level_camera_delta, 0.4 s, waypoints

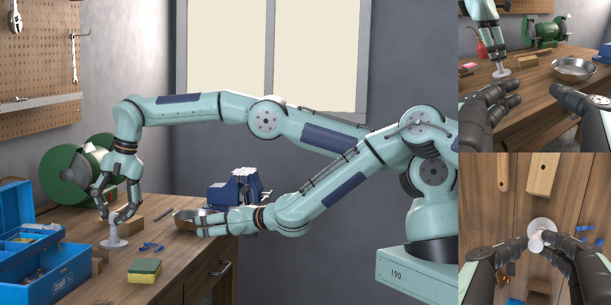R -299 486 1869, -20 98 8, 96 21 -20, 18, tips 0 -21 176, 15 20 178, -15 19 178. L -41 495 1825, -71 26 65, 68 0 74, 48, tips 0 36 177, 15 -34 178, -15 -34 178. Camera 573, 0 17 99, 100 -2 0

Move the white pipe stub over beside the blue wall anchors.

R501487501500500500485t500508497i500493498m500494498 L500500500t500499500i500500499m500500499
